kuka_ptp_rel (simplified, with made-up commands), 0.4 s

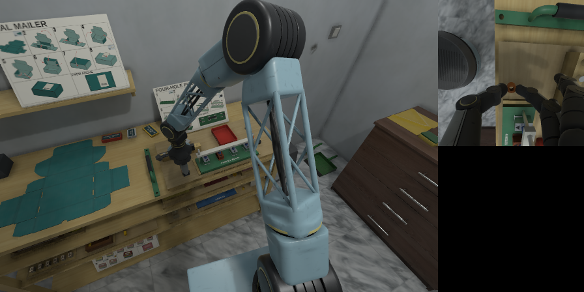R joints 3 35 28 116 -29 34 36, 624 199 885, 5 1 -100, 99 15 5, 14, tips 0 -19 176, 30 95 176, 0 19 178, -30 95 176. Torso joints 483. Camera 18 183 1636, 68 -18 -71, -25 -97 0

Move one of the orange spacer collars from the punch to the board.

PTP_REL {A1 -6.42, A2 3.05, A3 -3.76, A4 1.26, A5 -2.89, A6 -4.68, A7 6.28}
GRIP(0.0)
